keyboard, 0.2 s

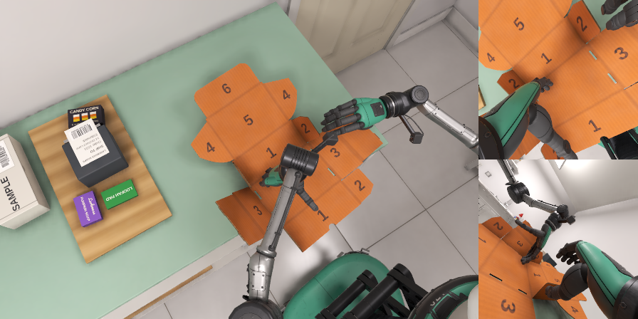R 265 862 399, -78 60 -14, -52 -77 -38, 65, tips 15 7 125, 21 87 125, 4 87 126, -13 87 122, -28 89 109. L 164 912 244, 35 81 -46, 51 -58 -63, 96, tips 15 32 111, 21 -126 111, 4 -123 113, -13 -126 109, -29 -121 88. Base. Camera 962, 2 94 35, 100 -2 0

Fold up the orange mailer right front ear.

R> d35 f7 s24 k3 q2 l3 L> index 0 1 0
